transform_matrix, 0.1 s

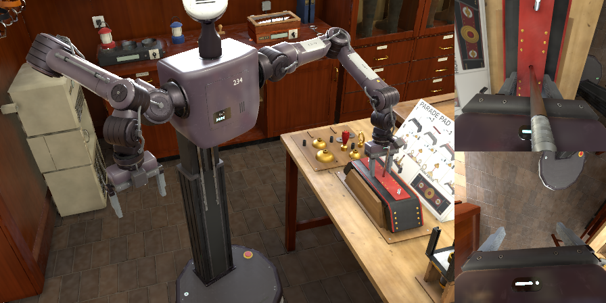R 284 -393 408, 0 0 -100, 0 100 0, 110. L 392 480 119, 16 -7 -98, -40 -92 0, 55. Base. Camera 1049 -622 1061, -69 45 -57, 59 81 -7
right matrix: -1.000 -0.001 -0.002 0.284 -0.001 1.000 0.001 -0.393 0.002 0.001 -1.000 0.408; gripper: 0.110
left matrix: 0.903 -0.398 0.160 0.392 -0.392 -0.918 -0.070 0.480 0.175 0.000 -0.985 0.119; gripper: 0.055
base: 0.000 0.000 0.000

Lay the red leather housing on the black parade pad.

right matrix: -1.000 0.000 -0.001 0.284 0.000 1.000 0.001 -0.393 0.001 0.001 -1.000 0.408
left matrix: 0.903 -0.397 0.161 0.392 -0.391 -0.918 -0.069 0.480 0.175 -0.001 -0.984 0.119; gripper: 0.070
